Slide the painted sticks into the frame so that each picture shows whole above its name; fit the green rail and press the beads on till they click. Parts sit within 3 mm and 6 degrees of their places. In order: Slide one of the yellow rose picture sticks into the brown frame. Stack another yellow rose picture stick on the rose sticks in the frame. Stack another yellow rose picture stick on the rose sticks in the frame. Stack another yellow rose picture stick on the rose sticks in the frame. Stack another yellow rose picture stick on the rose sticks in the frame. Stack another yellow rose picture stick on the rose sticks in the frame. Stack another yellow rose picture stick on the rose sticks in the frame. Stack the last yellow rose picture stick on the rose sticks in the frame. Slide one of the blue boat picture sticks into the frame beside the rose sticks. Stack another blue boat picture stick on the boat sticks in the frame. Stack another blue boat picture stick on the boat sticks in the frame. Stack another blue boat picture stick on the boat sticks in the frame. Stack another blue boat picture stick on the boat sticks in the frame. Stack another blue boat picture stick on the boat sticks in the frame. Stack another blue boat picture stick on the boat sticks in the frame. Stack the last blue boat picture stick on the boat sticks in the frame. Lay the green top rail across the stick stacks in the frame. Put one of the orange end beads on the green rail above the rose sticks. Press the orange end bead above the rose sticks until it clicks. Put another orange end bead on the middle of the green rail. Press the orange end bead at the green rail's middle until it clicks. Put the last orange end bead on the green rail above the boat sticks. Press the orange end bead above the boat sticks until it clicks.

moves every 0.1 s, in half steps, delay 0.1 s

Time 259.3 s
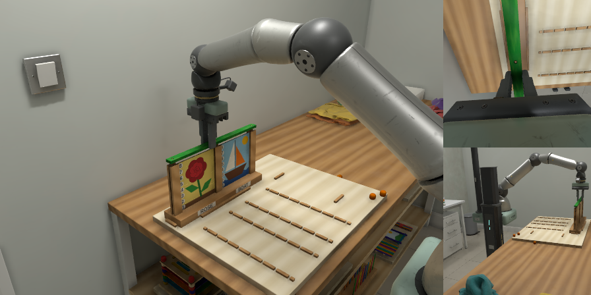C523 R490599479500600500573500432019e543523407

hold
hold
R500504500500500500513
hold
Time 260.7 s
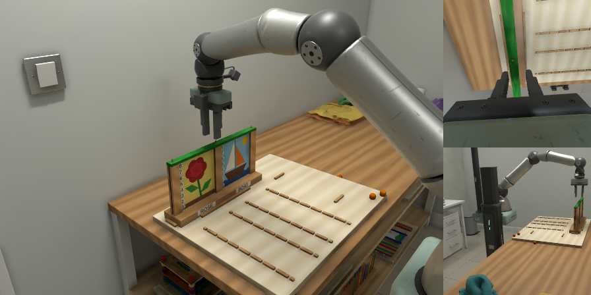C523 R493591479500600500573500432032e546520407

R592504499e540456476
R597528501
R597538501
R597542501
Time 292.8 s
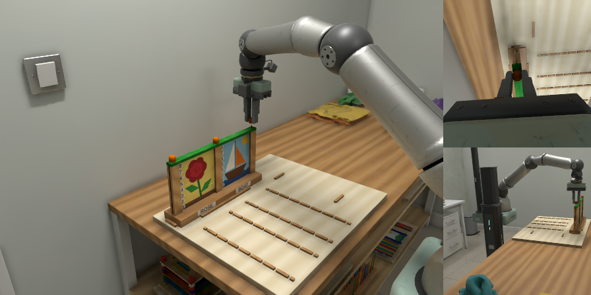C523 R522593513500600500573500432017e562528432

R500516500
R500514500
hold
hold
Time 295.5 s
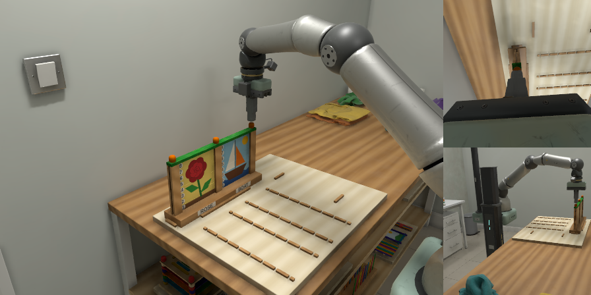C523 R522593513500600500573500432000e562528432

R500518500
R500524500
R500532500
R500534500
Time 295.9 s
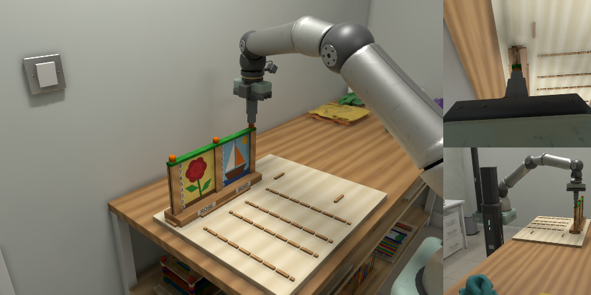C523 R522594513500600501573501432000e562527432

hold
hold
R500508500
R500478500
R506438493
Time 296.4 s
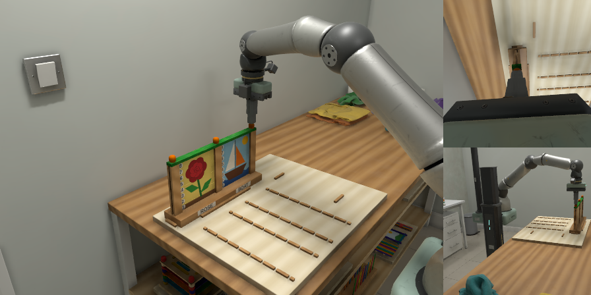C523 R522594513499600501573501432000e562528432

R517408483500500500540
R536416467500500500540
R553434454500500500540
R550448453500500500540
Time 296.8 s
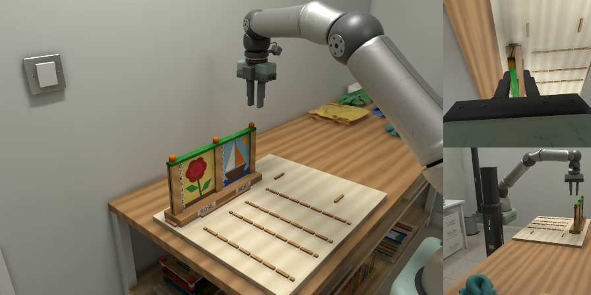C523 R526579509500600500573500432039e566520428

R539464463500500500540
R521484481499500498532
R508494493
hold
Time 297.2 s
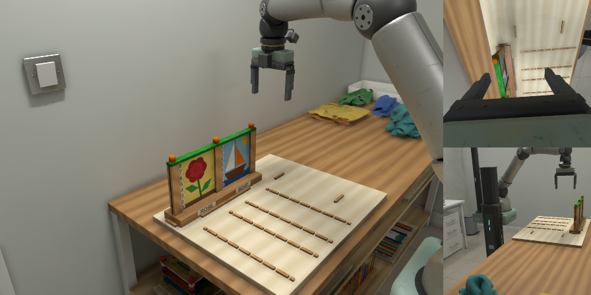C523 R535570501500600500573500432110e572510419

hold
hold
hold
hold
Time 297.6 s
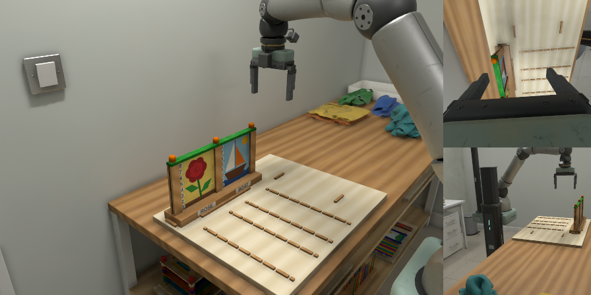C523 R535570501500600500573500432110e572510418

hold
hold
hold
hold
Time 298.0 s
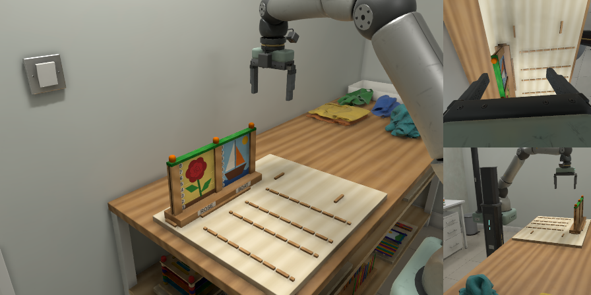C523 R535570501500600500573500432110e572510419

hold
hold
hold
hold
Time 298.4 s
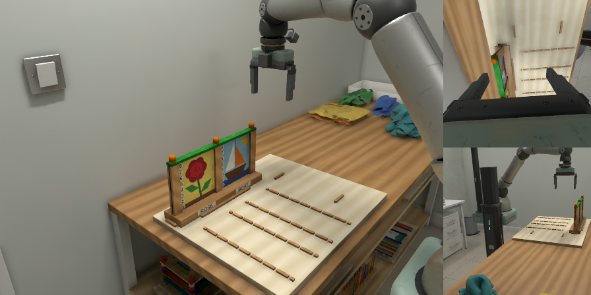C523 R535570501500600500573500432110e572510419

done
